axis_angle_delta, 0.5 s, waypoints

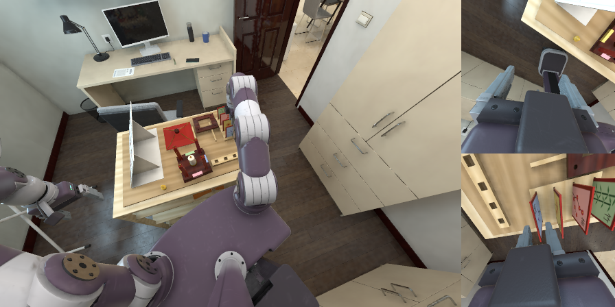R 503 -455 188, -1 1 -100, 94 -34 -2, 30. L 392 290 365, 0 0 -100, 0 -100 0, 94. Base. Head -38 60. Camera -4 -43 912, 39 -31 -87, -61 -79 0

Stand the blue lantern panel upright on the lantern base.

right position: 0.0 -0.4 -7.9; rotation: -0.13 -0.16 0.98 2.0
left position: 0.0 0.0 0.0
base: 0.0 0.0 0.0
head: 0.1 0.0
